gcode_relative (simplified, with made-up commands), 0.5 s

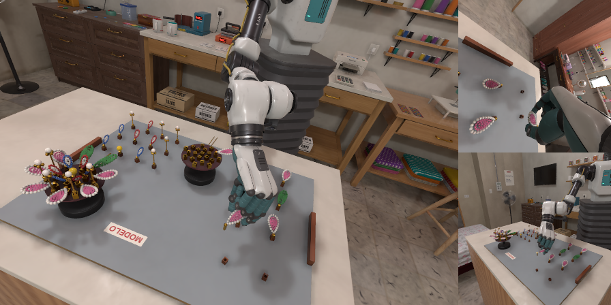R 605 -441 106, 12 -34 -93, 94 34 0, 13, tips 15 27 124, 15 65 125, 6 44 71, -10 41 63, -21 40 57. Base. Camera 852 -617 475, -71 36 -60, 33 93 16

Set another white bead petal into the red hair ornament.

G91 G1 X-39.1 Y3.7 Z42.2 A0.2 B0.0 C-20.0 S0.0
